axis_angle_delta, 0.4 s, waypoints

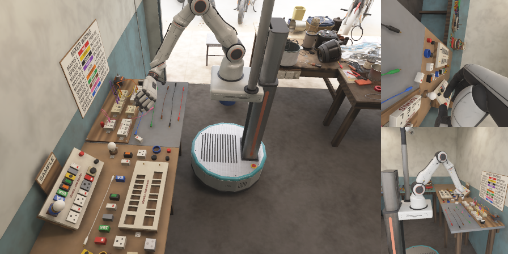R 609 336 157, 71 44 -55, -50 86 4, 8, tips 24 46 155, 25 88 157, 9 61 105, -14 57 93, -31 56 84. Base. Camera 201 1439 1132, 6 -70 -71, -100 -8 0

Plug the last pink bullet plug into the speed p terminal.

position: -3.4 -1.3 0.1; rotation: -0.32 0.33 0.89 28.9; gripper: 0.7; thumb: 0.0 0.0 0.0; index: 0.0 0.0 0.0; middle: 0.0 0.0 0.0; ring: 0.0 0.0 0.1; little: 0.0 0.0 0.0
base: 0.0 0.0 0.0
